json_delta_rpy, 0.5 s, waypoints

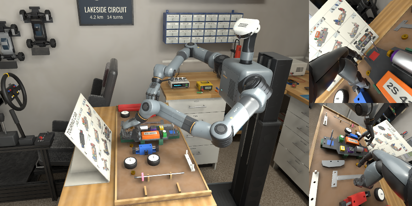R 533 -135 135, 0 0 -100, 58 82 0, 23, tips 17 19 124, 26 74 125, 6 44 75, -13 40 66. L 684 130 70, 0 0 -100, -98 22 0, 55, tips 16 -2 125, 28 -94 127, 6 -53 105, -13 -40 66. Base. Camera 670 1166 737, -10 -91 -41, -99 10 1

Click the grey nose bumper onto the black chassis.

{"right": {"thumb": {"thumb_x": 0.1, "thumb_y": 0.5, "thumb_z": 0.0}, "index": {"index_x": -0.1, "index_y": 0.1, "index_z": 0.0}, "middle": {"middle_x": 0.0, "middle_y": 0.3, "middle_z": -0.1}, "ring": {"ring_x": -0.2, "ring_y": 0.6, "ring_z": -0.6}}, "left": {"grip": 0.71, "thumb": {"thumb_x": 0.0, "thumb_y": 14.3, "thumb_z": -3.2}, "index": {"index_x": 1.1, "index_y": -10.8, "index_z": -3.0}, "middle": {"middle_x": 0.0, "middle_y": 9.2, "middle_z": -30.7}, "ring": {"ring_x": -0.2, "ring_y": 0.0, "ring_z": 0.1}}, "base": {"forward": -0.1, "left": 0.0, "turn_left": 0.0}}
